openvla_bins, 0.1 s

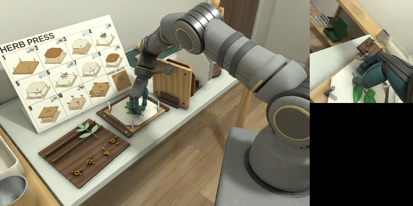R -48 25 867, 8 82 57, -57 50 -65, 15, tips 13 26 104, 17 53 105, 4 53 105. Base. Camera 586, -2 -79 -61

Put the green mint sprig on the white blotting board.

128 120 122 128 128 128 47 128 128 128 128 128 128 128 128 128 128 128 128
